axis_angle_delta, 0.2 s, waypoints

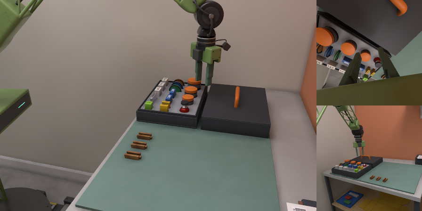R 937 77 957, -1 0 -100, 57 -82 -1, 46. Base. Camera 834 -883 1332, -6 90 -44, 100 6 -1

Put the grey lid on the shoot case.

position: 2.6 0.1 0.3; rotation: 0.00 -0.06 1.00 8.4
base: 0.0 0.0 0.0
